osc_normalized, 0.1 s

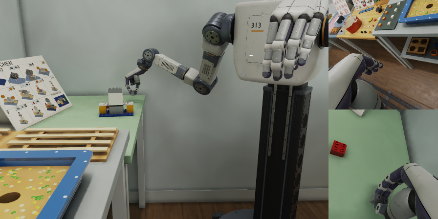R 13 -766 825, 0 0 -100, 32 -95 0, 10, tips 15 32 124, 24 57 126, 6 58 125, -9 40 59, -21 39 54. L 592 199 1085, 0 0 -100, -100 0 0, 96, tips 15 12 123, 21 -106 124, 4 -106 125, -13 -107 122, -28 -104 102. Base. Camera 1113 363 1150, -74 -62 -26, -64 77 -1

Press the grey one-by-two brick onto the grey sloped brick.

[0.059, 0.030, 0.082, -0.003, 0.001, 0.184, 1.00, 0.000, 0.000, 0.000, 0.000, 0.000, 0.000, 0.000, 0.000, 0.000, 0.000, 0.000, 0.000, 0.000, 0.000, 0.000, 0.000, 0.000, 0.000, 0.000, 0.000, 0.000, -1.00, 0.000, 0.000, 0.000, 0.000, 0.000, 0.000, 0.000, 0.000, 0.000, 0.000, 0.000, 0.000, 0.000, 0.000, 0.000, 0.000, 0.000, 0.000]
